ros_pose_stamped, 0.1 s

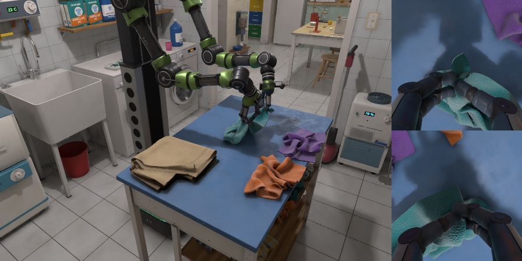R 630 -74 992, -1 -1 -100, -49 -87 1, 0, tips 0 -2 139, 12 2 141, -12 11 145. L 637 99 991, 0 0 -100, 58 -82 0, 0, tips 0 5 140, 12 -9 144, -12 -9 144. Base. Camera 1110 -1167 1638, -51 70 -51, 82 57 -3
right_pose: {position: {x: 0.6295, y: -0.0742, z: 0.9915}, orientation: {x: 0.967, y: -0.256, z: -0.001, w: 0.006}}
right_gripper: {position: 0.0000}
right_thumb: {thumb_x: 0.0000, thumb_y: -0.0025, thumb_z: 0.1393}
right_index: {index_x: 0.0115, index_y: 0.0025, index_z: 0.1413}
right_middle: {middle_x: -0.0115, middle_y: 0.0113, middle_z: 0.1452}
left_pose: {position: {x: 0.6366, y: 0.0988, z: 0.9912}, orientation: {x: -0.953, y: -0.302, z: 0.001, w: 0.001}}
left_gripper: {position: 0.0000}
left_thumb: {thumb_x: 0.0000, thumb_y: 0.0054, thumb_z: 0.1404}
left_index: {index_x: 0.0115, index_y: -0.0092, index_z: 0.1442}
left_middle: {middle_x: -0.0115, middle_y: -0.0094, middle_z: 0.1441}
base: {forward: 0.0000, left: 0.0000, turn_left: 0.000}

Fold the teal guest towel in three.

right_pose: {position: {x: 0.6299, y: -0.0740, z: 0.9916}, orientation: {x: 0.967, y: -0.256, z: -0.002, w: 0.007}}
right_thumb: {thumb_x: 0.0000, thumb_y: 0.0154, thumb_z: 0.1280}
right_index: {index_x: 0.0115, index_y: -0.0079, index_z: 0.1353}
right_middle: {middle_x: -0.0115, middle_y: -0.0122, middle_z: 0.1336}
left_pose: {position: {x: 0.6367, y: 0.0987, z: 0.9926}, orientation: {x: -0.953, y: -0.302, z: 0.002, w: 0.001}}
left_thumb: {thumb_x: 0.0000, thumb_y: -0.0141, thumb_z: 0.1287}
left_index: {index_x: 0.0115, index_y: 0.0089, index_z: 0.1352}
left_middle: {middle_x: -0.0115, middle_y: 0.0089, middle_z: 0.1355}
base: {forward: 0.0000, left: 0.0001, turn_left: 0.000}
